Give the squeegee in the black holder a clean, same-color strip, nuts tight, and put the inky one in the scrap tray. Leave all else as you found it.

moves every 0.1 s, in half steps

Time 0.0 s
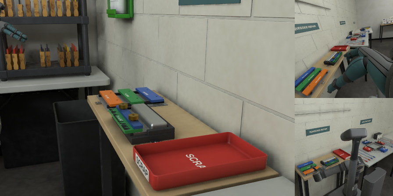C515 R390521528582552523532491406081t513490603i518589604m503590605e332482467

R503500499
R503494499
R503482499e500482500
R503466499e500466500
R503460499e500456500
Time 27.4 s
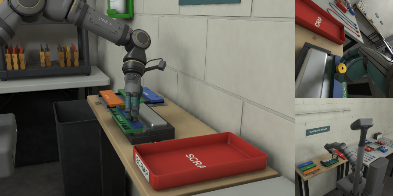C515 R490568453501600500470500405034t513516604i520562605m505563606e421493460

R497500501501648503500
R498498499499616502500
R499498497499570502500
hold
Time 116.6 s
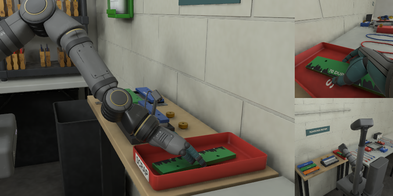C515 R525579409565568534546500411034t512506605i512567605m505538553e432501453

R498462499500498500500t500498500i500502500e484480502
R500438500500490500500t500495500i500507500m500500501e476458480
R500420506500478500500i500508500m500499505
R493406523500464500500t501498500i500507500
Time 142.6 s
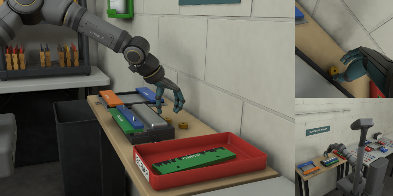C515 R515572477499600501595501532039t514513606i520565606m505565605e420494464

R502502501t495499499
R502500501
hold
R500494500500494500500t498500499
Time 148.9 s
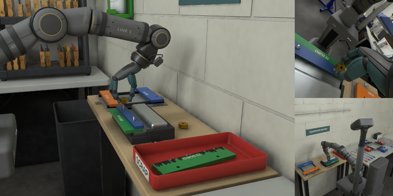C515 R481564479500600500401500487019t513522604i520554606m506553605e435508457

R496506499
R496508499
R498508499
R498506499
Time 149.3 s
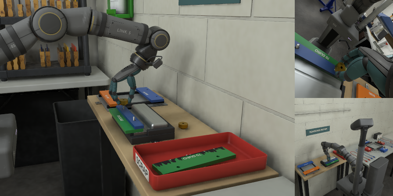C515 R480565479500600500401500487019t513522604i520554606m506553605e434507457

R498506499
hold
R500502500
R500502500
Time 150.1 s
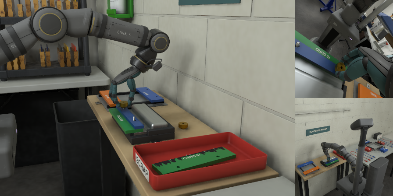C515 R480567479500600500401500487019t513522604i520554606m506553605e434507457

hold
hold
R500500500500516500500
R500500500500536500500t503523492i498487496m499492497
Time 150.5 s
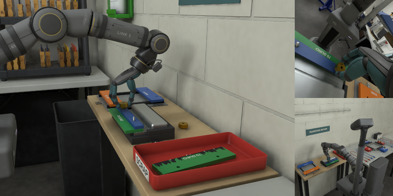C515 R480567479500600500400500491019t513522604i520554606m506553605e434507457

R500500500500570500500t503524492
R502500501500602500500
R503500499500626500500
R503500499502636501500
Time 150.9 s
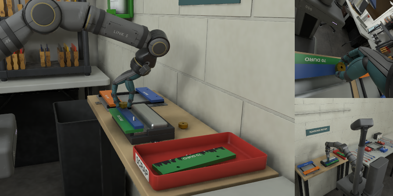C515 R480568479500600500411500545019t512522604i521554606m505553605e433501452

R503500499502638501500
R503500499502640501500
R503500499500640500500
R503500499500640500500
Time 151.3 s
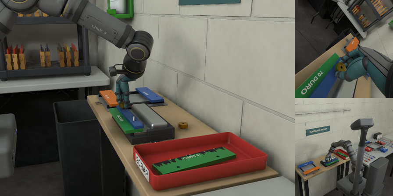C515 R481567479500600500469500595019t512522604i521554606m505553605e424488445

R501500496500638500500
R501500496500638500500
R501500496500638500500
R501500496500636500500
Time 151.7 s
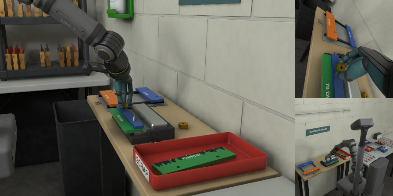C515 R481568479500600500536500593019t512522604i521554606m505553605e409478442

R500502496500620500500
R500502496501600498500
R501502496501584498500t505523492i497486495
R501502498501578498500
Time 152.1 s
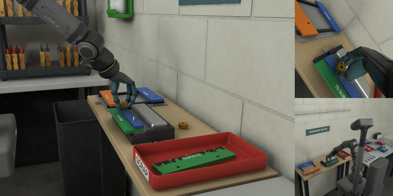C515 R480568478500600500587500550019t513523604i521555606m505553605e400475443

R501504498500578500500
R501502498498578499500
R501502498498582499500
R501500498496598499500
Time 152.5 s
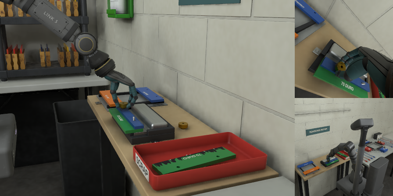C515 R480568478499600501599501513018t513523604i521555606m505553605e392477456

R501498498496616499500
R502498501494630498500
R502498501494636498500
R499500502494638498500t501522492i497485495
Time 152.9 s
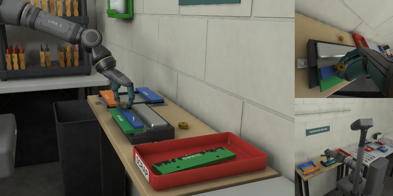C515 R480568478499600501580501440019t514523604i521554606m505553605e383496482

R500500500496638499500
R500500500496640500500
R498500499497640501500
R498500499497640503500
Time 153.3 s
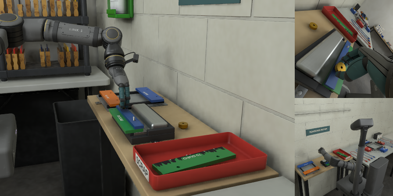C515 R480568478501600502514501401019t512522604i520554606m505553605e394512491

R498500499497640503500
R498502499499640504500
R498502499499634504500e626510434
R498500499498600506500
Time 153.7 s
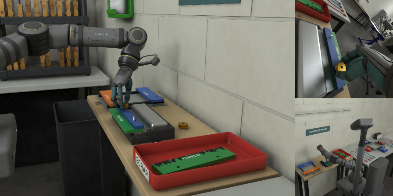C515 R480568479501600501441501419019t512523604i520554606m505553605e414518485

R498498499499558504500
R498500499499524504500
hold
hold
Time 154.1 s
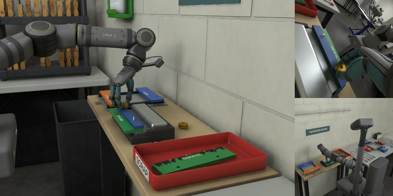C515 R480568479500600500429500430019t512522604i520554606m505553605e421518480

hold
R499500497500494500500t502513497i499492498m500496499
R499498497500486500500t500501500i500499500m500499500
R501498498500464500500t500499500i500501500m500501500
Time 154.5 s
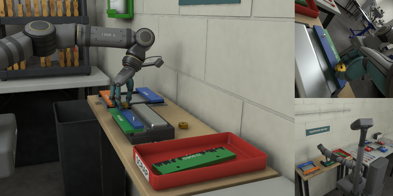C515 R480568479500600500432500427021t512521605i520555606m505553605e420518481

R500500500500440500500t500499500i500502500m500502500
R500500500500404500500t500499500i500502500m500503500
R500498500500376500500t500498500i500502500m500503500
R500498500500354500500t500494500i499507499m500508500
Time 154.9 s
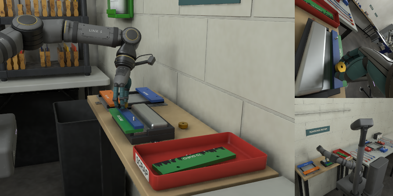C515 R480568479500600501478501402026t512519605i520558606m505557605e410514486

R501498498498346499500t500496500i499507499m501508500
R501498498498342499500i500505499m501505500
R499498497496342499500i500501500
R498500499498340499500i500499500m500499500
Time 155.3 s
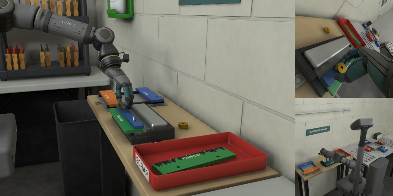C515 R480567479500600500561501421035t512516605i520564605m506563605e390500485

R498502499498342499500i500498500
R498504499498348499500
R497504501500356500500
R499500502501378498500
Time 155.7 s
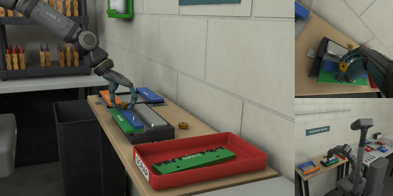C515 R479569479498600499599502484034t512516605i520562605m505562605e388481466

R501494503503404497500
R501492503502426494500
R502490501501438496500
R503492499501444498500
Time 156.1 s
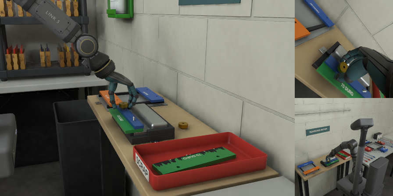C515 R479568479500600499593501536034t512516605i520562605m505562605e397475446

R503494499500442500500
R503496499500432500500
R502496501503420499500
R502494501503408499500e544512472
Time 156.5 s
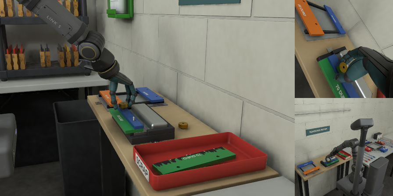C515 R479568479499600499573501568034t512516605i520562605m505562605e402475438

R502496501504390500500
R502496501503370499500
R503498499503354499500
R501500496503346499500
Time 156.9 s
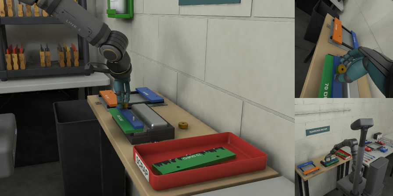C515 R479567479500600500520500598034t512516605i520562605m505562605e413479435

R500500496502344501500
R500502494499344502500
R500502494499344502500
R502500494499344502500
